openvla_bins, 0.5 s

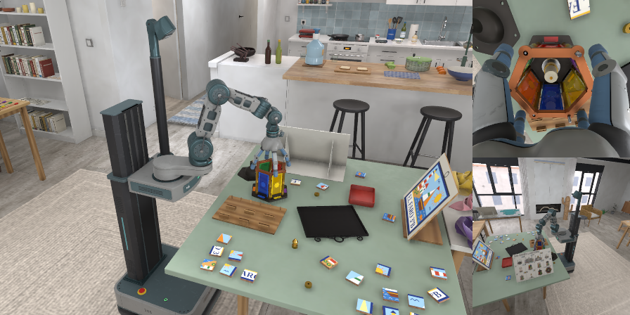R 173 37 1785, 0 89 45, 16 45 -88, 160, tips 0 -93 158, 92 0 158, 0 93 158, -92 0 158. Base. Camera 1801, 0 -89 -45

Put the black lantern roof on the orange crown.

125 81 112 128 121 125 255 128 131 128 124 128 128 128 124 128 132 128 128 128 128 128
